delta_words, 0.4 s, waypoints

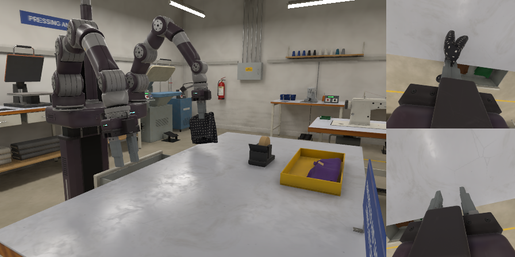R -188 230 732, 16 98 -11, -59 0 -81, 44. L 43 177 1239, 7 100 -7, -52 -2 -85, 3. Base. Camera 1195, 0 19 98, 100 0 0

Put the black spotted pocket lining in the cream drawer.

R right 0 tipaway 0 L left 124 down 3 near 99 tipnear 5 tipleft 6 close 3 B500500500
